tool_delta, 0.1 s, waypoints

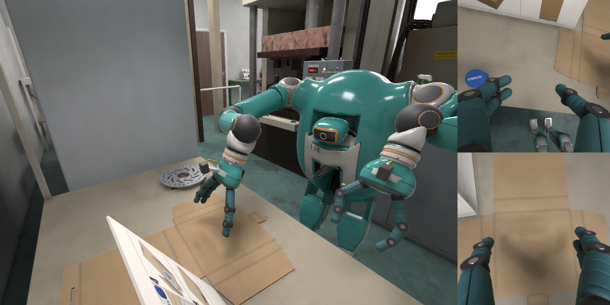R -55 364 492, -39 90 -18, -51 -5 86, 126, tips 0 -75 146, 12 74 147, -12 74 147. L 250 318 364, -46 85 -25, -63 -12 77, 71, tips 0 44 145, 12 -44 147, -12 -44 147. Base. Camera 447, -1 37 93, 100 3 0

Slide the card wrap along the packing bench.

R490500522501500501500t500500500i500500500m500500500 L500500500500501500501t500500500i500500500m500500500 B499500500
